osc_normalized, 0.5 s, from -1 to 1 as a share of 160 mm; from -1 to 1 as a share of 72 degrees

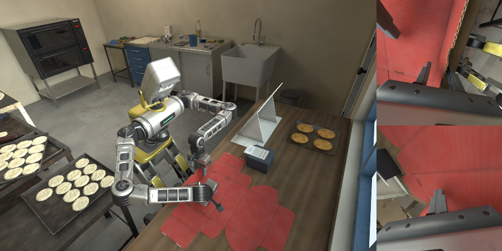R 461 -108 31, -10 67 -74, -10 -74 -66, 0. L 346 -54 47, 6 0 -100, -100 0 -6, 40. Base. Camera 798 -638 865, -53 62 -57, 79 60 -9

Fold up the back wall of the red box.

[0.000, 0.001, 0.006, 0.000, 0.000, 0.000, 1.00, -0.002, 0.001, -0.006, 0.002, 0.007, -0.001, 0.52, 0.000, 0.000, 0.000]
